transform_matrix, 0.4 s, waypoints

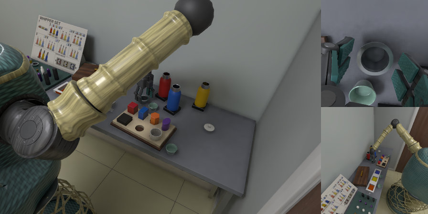R 695 -144 43, 2 1 -100, 96 -29 2, 73. Base. Camera -137 -627 765, 71 32 -63, 48 -87 10
matrix: 0.294 0.956 0.020 0.695 0.956 -0.294 0.007 -0.144 0.013 0.017 -1.000 0.043; gripper: 0.073
base: 0.000 0.000 0.000

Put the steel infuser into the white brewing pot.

matrix: 0.293 0.956 0.021 0.695 0.956 -0.294 0.008 -0.144 0.013 0.018 -1.000 0.043; gripper: 0.043
